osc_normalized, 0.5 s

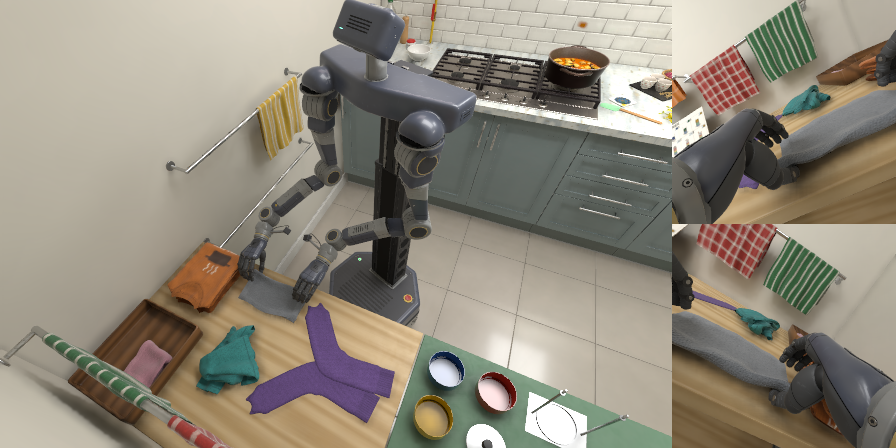R 541 -127 812, 46 37 -81, 76 30 57, 47, tips 15 16 124, 21 78 125, 4 78 125, -12 78 122, -28 78 109. L 468 58 812, 59 5 -81, -76 -30 -58, 47, tips 15 -16 124, 21 -78 125, 4 -77 125, -13 -77 122, -27 -79 109. Base. Camera 750 652 1899, -42 -52 -75, -74 67 -6

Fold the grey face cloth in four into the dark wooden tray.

[-0.002, 0.001, 0.023, 0.000, 0.000, 0.000, 0.01, 0.000, 0.000, 0.000, 0.000, 0.000, 0.000, 0.000, 0.000, 0.000, 0.000, 0.000, 0.000, 0.000, 0.000, 0.000, -0.002, -0.001, 0.022, 0.000, 0.000, 0.000, 0.02, 0.000, 0.000, 0.000, 0.000, 0.000, 0.000, 0.000, 0.000, 0.000, 0.000, 0.000, 0.000, 0.000, 0.000, 0.000, 0.000, 0.000, 0.000]
